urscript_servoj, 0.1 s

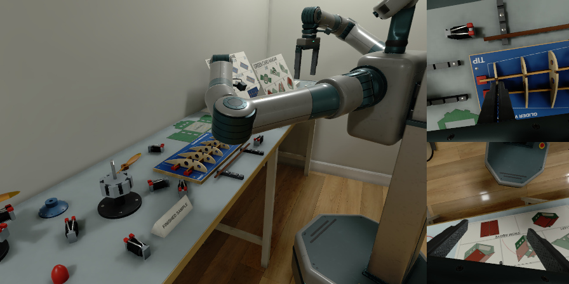R joints 113 31 -79 119 -62 99 -88, 442 -100 189, 0 0 -100, 0 100 0, 128. L joints 71 80 -56 124 96 -105 64, 431 454 37, -1 -1 -100, -34 94 0, 3. Torso joints 510. Base. Camera -282 1116 433, 69 -60 -40, -66 -75 -2
servoj([1.9637, 0.5372, -1.3812, 2.0706, -1.0803, 1.7363, -1.5336]) # right
rq_move(0) # right
servoj([1.2394, 1.3915, -0.9770, 2.1587, 1.6823, -1.8274, 1.1126]) # left
rq_move(248) # left
set_torso([0.510])
set_base([0.000, 0.000, 0.0000])

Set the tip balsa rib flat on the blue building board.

servoj([1.2394, 1.3928, -0.9766, 2.1637, 1.6791, -1.8260, 1.1139]) # left
rq_move(255) # left
set_base([0.000, 0.000, -0.0001])
